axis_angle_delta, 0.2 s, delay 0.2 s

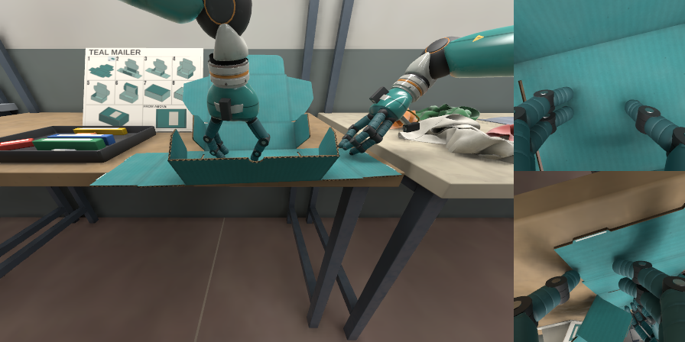R 595 -227 821, -4 63 -78, -98 13 15, 37, tips 0 -29 145, 12 22 144, -12 28 147. L 536 41 822, 30 -1 -95, -20 -98 -5, 54, tips 0 36 145, 12 -35 146, -12 -35 147. Base. Head 0 28. Camera 188 1 963, 88 0 -47, 0 -100 0

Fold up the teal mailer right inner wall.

right position: -2.0 -0.2 0.8; rotation: -0.31 0.94 0.11 0.7; gripper: 4.2; thumb: 0.0 0.0 0.1; index: 0.0 0.9 0.3; middle: 0.0 -0.1 0.0
left position: -0.1 0.1 -1.6; rotation: 0.30 0.95 -0.11 0.7; gripper: 6.9; thumb: 0.0 1.2 0.2; index: 0.0 0.0 0.0; middle: 0.0 -0.7 0.2
base: 0.0 0.0 0.0
